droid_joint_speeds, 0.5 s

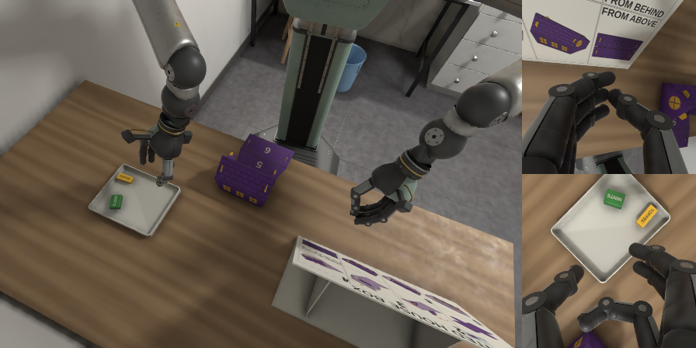R joints 108 31 -127 92 -70 -11 -73, 632 -310 925, 29 -34 -89, -74 -67 2, 57, tips 0 -39 145, 23 31 147, 0 36 147, -23 -21 98. L joints 104 53 -114 107 -45 -2 -132, 612 200 958, 38 -34 -86, -15 -94 30, 0, tips 0 8 145, 23 -2 146, 0 -7 148, -23 -5 146. Torso joints 741. Camera 942 29 1577, -50 -10 -86, -28 96 5

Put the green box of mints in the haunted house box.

[-0.40, -0.10, 0.07, -0.97, 0.08, 0.02, -0.21, 0.54, 0.000, 0.000, 0.000, 0.000, 0.000, 0.000, 0.000, 0.000, 0.000, 0.000, 0.000, 0.000, 0.00, 0.00, 0.00, 0.00, 0.00, 0.00, 0.00, 1.00, 0.000, 0.000, 0.000, 0.000, 0.000, 0.000, 0.000, 0.000, 0.000, 0.000, 0.000, 0.000, 0.002]
